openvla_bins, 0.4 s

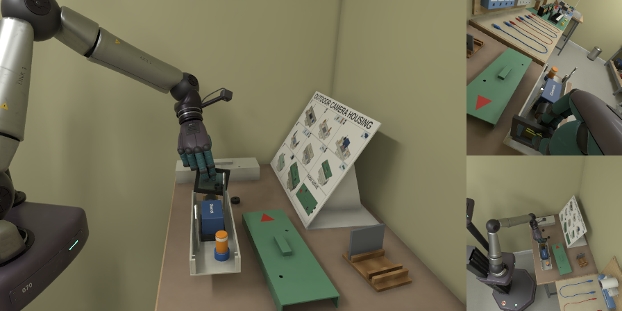R -58 48 797, 20 93 31, 10 30 -95, 1, tips 17 37 124, 23 53 125, 6 53 125, -10 43 56, -22 42 51. Base. Camera 455, 0 -93 -35

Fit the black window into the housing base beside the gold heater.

128 132 129 128 126 127 0 127 128 128 128 128 128 128 128 128 128 128 128 128 128 128 128 128 128
